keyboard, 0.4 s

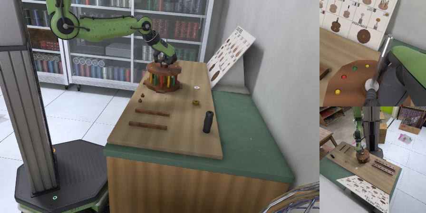R 44 308 984, -1 93 36, 100 2 -3, 11, tips 18 28 106, 18 64 108, 6 45 65, -10 42 58. Base. Camera 1169, 3 48 88, 100 -7 0

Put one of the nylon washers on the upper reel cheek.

> z2 thumb 0 -4 1 index 0 5 1
